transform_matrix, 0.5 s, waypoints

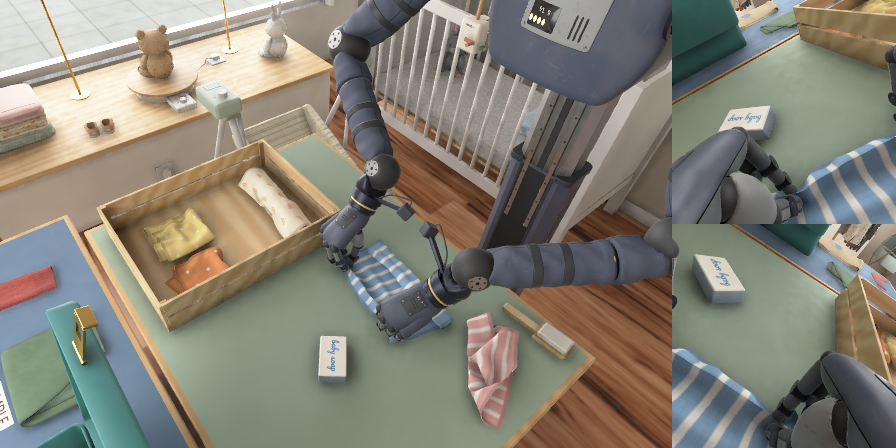R 432 -122 814, 1 11 -99, 99 -13 0, 0, tips 16 33 124, 17 47 124, 6 45 63, -10 43 56, -22 42 51. L 457 30 815, -6 -28 -96, -98 22 0, 0, tips 17 -36 125, 18 -50 125, 7 -45 63, -10 -43 56, -22 -42 51. Base. Camera 872 329 1604, -46 -51 -72, -76 65 3
right matrix: 0.126 0.992 0.012 0.432 0.985 -0.127 0.113 -0.122 0.114 -0.002 -0.994 0.814; gripper: 0.000; thumb: 0.016 0.033 0.124; index: 0.017 0.047 0.124; middle: 0.006 0.045 0.063; ring: -0.010 0.043 0.056; little: -0.022 0.042 0.051
left matrix: -0.208 -0.976 -0.059 0.457 -0.934 0.216 -0.285 0.030 0.291 -0.004 -0.957 0.815; gripper: 0.000; thumb: 0.017 -0.036 0.125; index: 0.018 -0.050 0.125; middle: 0.007 -0.045 0.063; ring: -0.010 -0.043 0.056; little: -0.022 -0.042 0.051
base: 0.000 0.000 0.000

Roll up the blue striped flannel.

right matrix: 0.126 0.992 0.014 0.430 0.987 -0.127 0.100 -0.123 0.101 0.001 -0.995 0.825; thumb: 0.017 0.049 0.119; index: 0.020 0.033 0.118; ring: -0.011 0.042 0.056; little: -0.021 0.041 0.051
left matrix: -0.207 -0.976 -0.061 0.454 -0.935 0.216 -0.281 0.031 0.288 -0.002 -0.958 0.823; thumb: 0.016 -0.053 0.119; index: 0.019 -0.036 0.119; ring: -0.011 -0.043 0.055
base: 0.000 0.000 0.001
